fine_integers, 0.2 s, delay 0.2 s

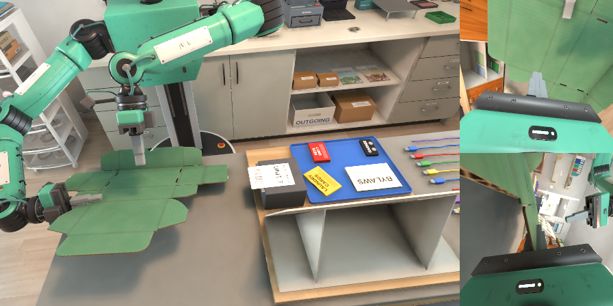R 687 -204 83, -4 100 -7, -38 5 92, 3. L 682 -61 197, 51 -8 -86, -86 1 -51, 0. Base. Camera 1164 92 659, -70 9 -71, 18 98 -5
68650,-20387,8329,-4594,20933,19573,255,68159,-6099,19731,-19166,19716,-6073,0,0,0,0

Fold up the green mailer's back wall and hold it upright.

69456,-20220,7250,-8365,18958,16751,4,71994,-6879,14426,-17674,18430,-7105,28,8,-8,-4
